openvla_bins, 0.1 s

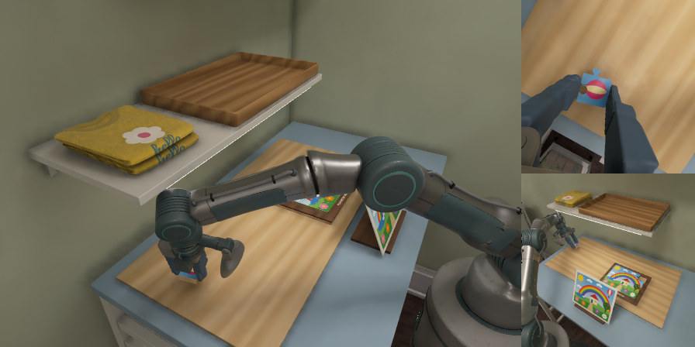R -144 234 825, 3 64 77, 96 18 -20, 44. Base. Camera 694, -1 -84 -54

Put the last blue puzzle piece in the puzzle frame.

140 119 139 125 141 152 97 128 128 128
